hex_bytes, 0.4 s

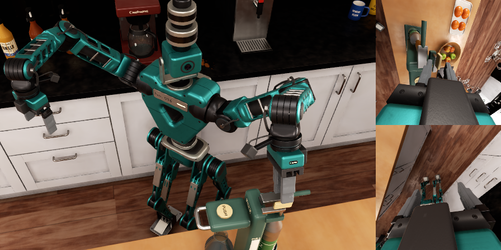R -460 819 799, 0 100 0, -83 0 56, 94. L 227 712 470, 9 92 -37, 14 -38 -91, 32. Camera 2093, 0 72 69, 100 -1 0

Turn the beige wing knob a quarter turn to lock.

8007FF8008008008000007FF8159008D087A81AB10
